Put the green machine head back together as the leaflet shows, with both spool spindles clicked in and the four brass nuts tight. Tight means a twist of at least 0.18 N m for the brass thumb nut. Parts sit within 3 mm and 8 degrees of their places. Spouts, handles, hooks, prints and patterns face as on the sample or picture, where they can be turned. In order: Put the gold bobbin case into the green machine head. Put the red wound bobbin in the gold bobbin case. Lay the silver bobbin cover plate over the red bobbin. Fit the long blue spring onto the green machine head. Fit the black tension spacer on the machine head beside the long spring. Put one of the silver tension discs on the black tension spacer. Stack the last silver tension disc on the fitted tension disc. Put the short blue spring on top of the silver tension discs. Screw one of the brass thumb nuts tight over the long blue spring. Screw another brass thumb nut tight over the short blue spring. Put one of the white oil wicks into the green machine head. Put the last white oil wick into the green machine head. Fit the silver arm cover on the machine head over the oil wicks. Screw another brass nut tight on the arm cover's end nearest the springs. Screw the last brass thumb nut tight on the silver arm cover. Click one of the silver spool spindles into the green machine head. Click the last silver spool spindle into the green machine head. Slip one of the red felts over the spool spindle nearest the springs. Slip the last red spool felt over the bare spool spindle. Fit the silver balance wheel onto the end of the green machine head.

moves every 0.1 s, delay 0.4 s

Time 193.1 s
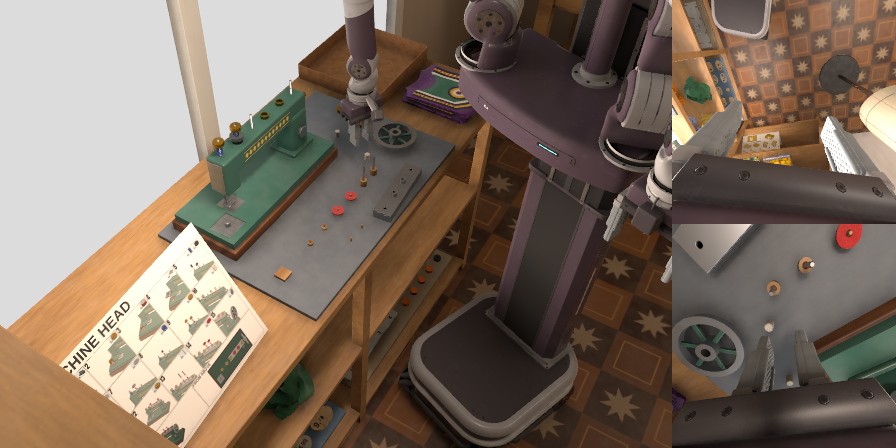C547 R516787590500600499416500445028e518661591 L614703421500600499560500420094e632610478

R501500500
hold
hold
R501503500
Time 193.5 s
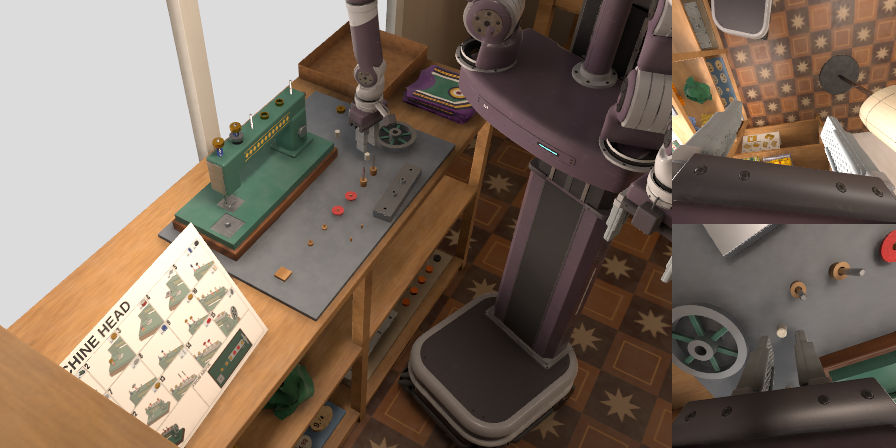C547 R520794593500600499428500431028e519667594 L615703421500600499560500420094e632610478

R501508500
R501513501
R501516501
R501513500
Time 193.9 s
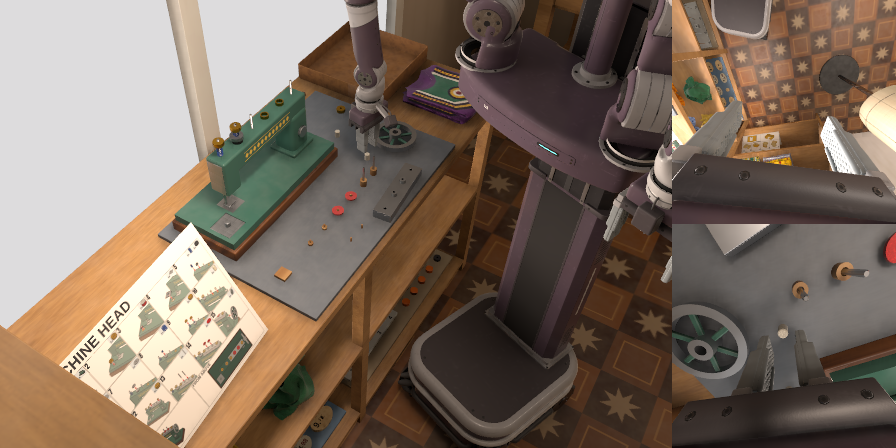C547 R521795593500600500429500430028e519667594 L614703421500600499560500420094e632610478

R501509500
hold
hold
R501499499499500500472
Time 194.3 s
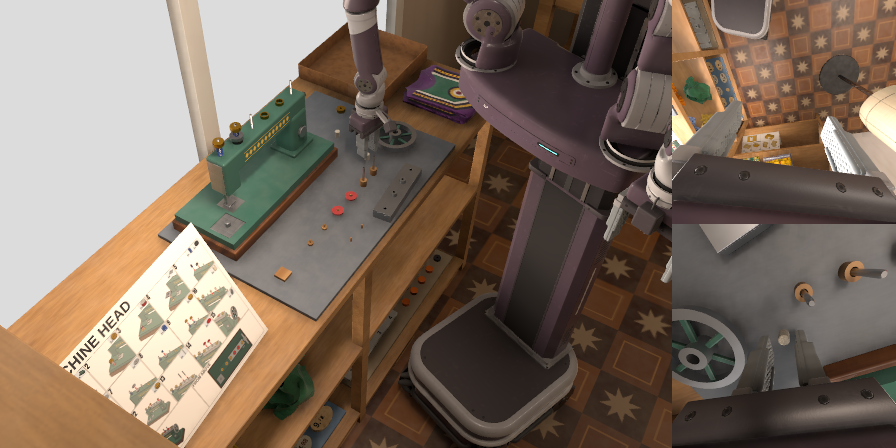C547 R521800594500600500429500430028e518673595 L615703421500600499560500420094e632610478

hold
R500500500
hold
hold
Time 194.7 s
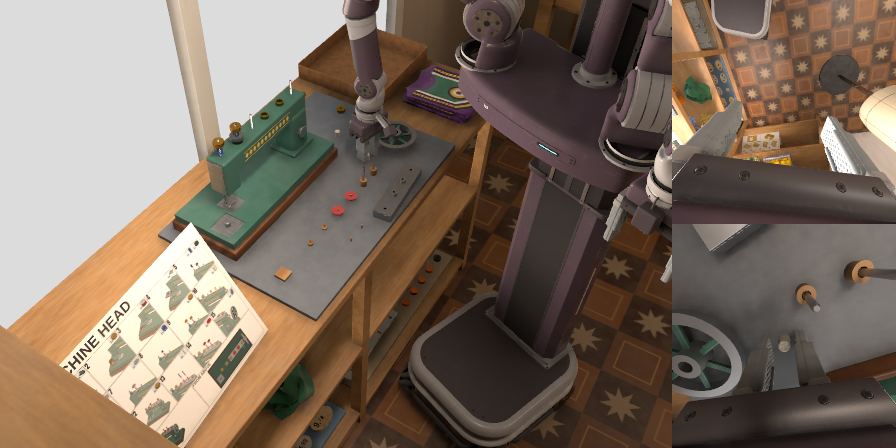C547 R521803594500600500429500430028e518675595 L614703421500600499560500420094e632610478

hold
R500495500
R499489500501499501500
R497484498500496500500
R493481495500493500500
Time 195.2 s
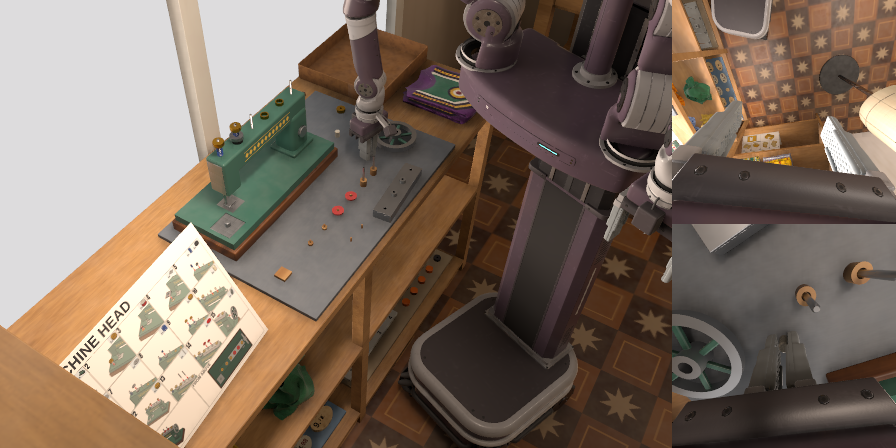C547 R521803594500600499429500430012e518676595 L615703421500600499560500420094e632610478

R488478493500488500500
R483477491500484500500
R481477490500483500500
R481477490500482500500
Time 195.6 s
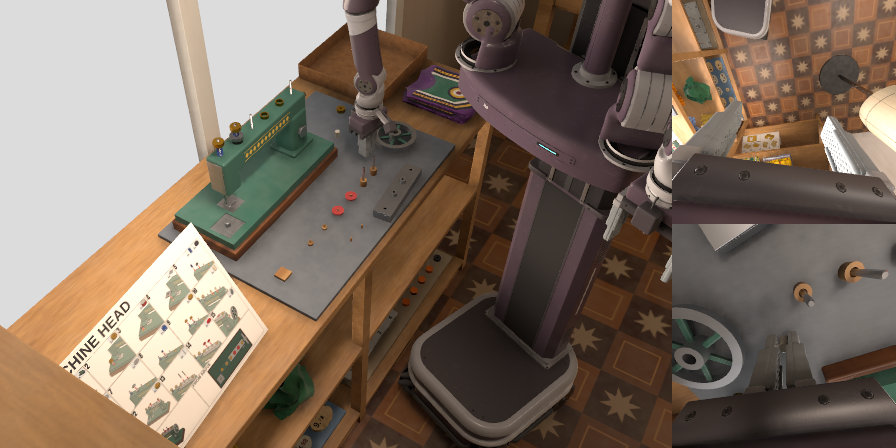C547 R520799593500600500431500428012e518671594 L614703421500600499560500420094e632610478

R481476490500482500500
R481476490500482500500e499479487
R481476490500482500500e499480488 Le500500499
R481476490500482500500
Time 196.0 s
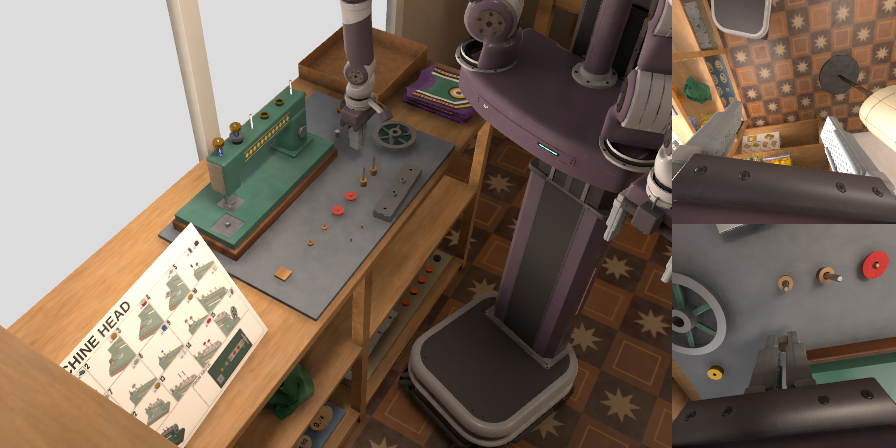C547 R513789590500600500448500415012e517662588 L615703421500600499560500420094e632610478

R480476490500482500500
R480476490500482500500
R481476490500482500500
R480475490500482500500
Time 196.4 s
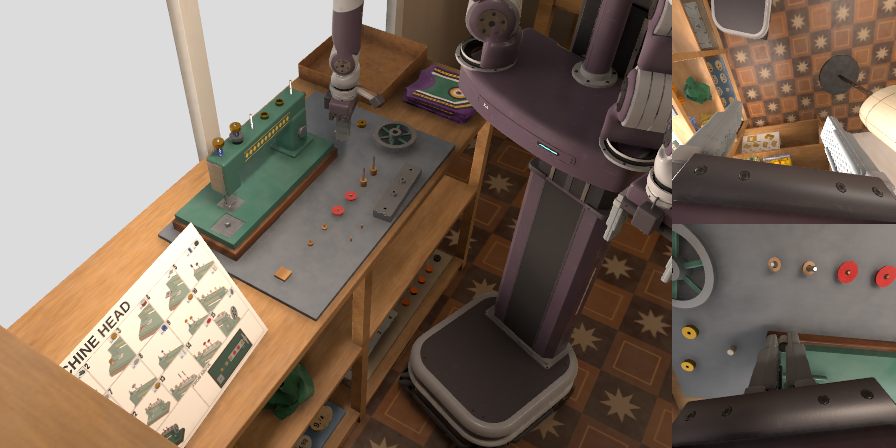C547 R504779586500600500473500404012e517652582 L614703421500600499560500420094e632609478

R480476490500482500500
R481476490500482500500
R481476491500482500500
R481476491500482500500
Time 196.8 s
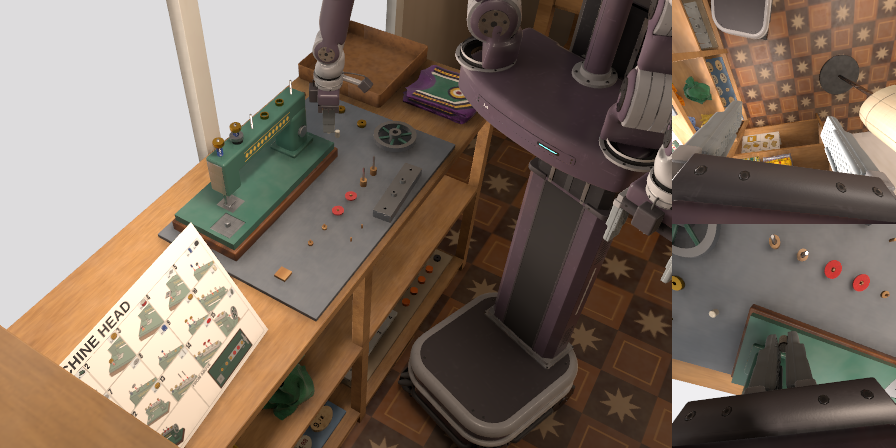C547 R496770582499600500498500400012e518645577 L614703421500600499560500420094e632610478

R480476490500482500500
R480476490500482500500
R479479492500482500500
R478482495501482500500
